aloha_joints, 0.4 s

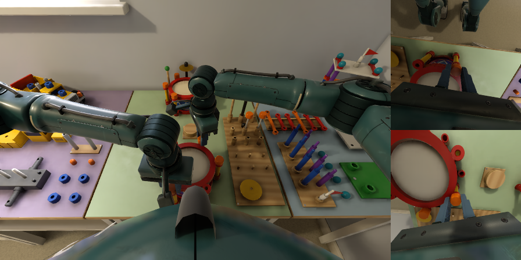R joints 79 16 -90 87 80 -87 -38, 464 -21 111, 0 -1 -100, 95 32 0, 24. L joints 83 28 -99 127 77 -84 94, 299 61 110, 0 0 -100, 10 99 0, 24. Torso joints 368. Base. Head 0 48. Camera 108 0 547, 67 0 -74, 0 -100 0
[1.440, 0.492, -1.734, 2.209, 1.342, -1.460, 1.639, 0.22, 1.386, 0.285, -1.569, 1.520, 1.393, -1.518, -0.659, 0.22, 0.368, 0.000, 0.000, 0.000, 0.000, 0.838]

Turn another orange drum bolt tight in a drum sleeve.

[1.503, 0.480, -1.795, 2.207, 1.368, -1.402, 0.684, 0.13, 1.344, 0.282, -1.517, 1.516, 1.348, -1.555, 0.296, 0.13, 0.368, 0.000, 0.000, 0.000, 0.000, 0.838]
